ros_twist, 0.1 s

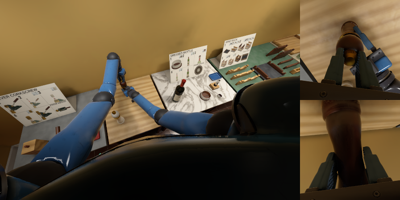R 685 74 95, 79 37 -50, -42 91 1, 46. L 686 74 220, 0 0 -100, -44 -90 0, 24. Base. Camera 92 -17 897, 45 -12 -88, -26 -97 0

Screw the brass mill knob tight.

right_twist: {linear: {x: 0.000, y: 0.000, z: 0.000}, angular: {x: 0.00, y: 0.00, z: 0.00}}
right_gripper: {position: 0.037}
left_twist: {linear: {x: 0.001, y: -0.001, z: -0.004}, angular: {x: 0.00, y: 0.00, z: -2.00}}
left_gripper: {position: 0.000}
cmd_vel: {linear: {x: 0.000, y: 0.000}, angular: {z: 0.00}}
